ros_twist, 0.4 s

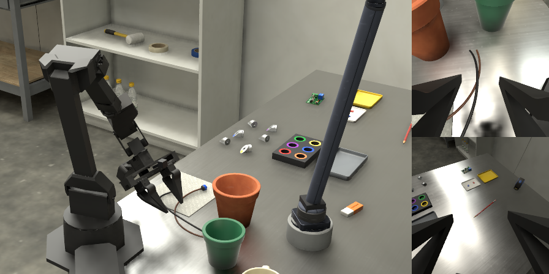R 261 -480 327, 74 9 -66, 22 -97 11, 66. L 108 294 55, -52 -44 -73, -57 81 -8, 45. Camera -1068 473 807, 88 -19 -44, -20 -98 2

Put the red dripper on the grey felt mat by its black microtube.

right_twist: {linear: {x: 0.000, y: 0.000, z: 0.000}, angular: {x: 0.00, y: 0.00, z: 0.00}}
right_gripper: {position: 0.066}
left_twist: {linear: {x: 0.077, y: -0.002, z: 0.142}, angular: {x: -0.08, y: 0.10, z: 0.04}}
left_gripper: {position: 0.045}
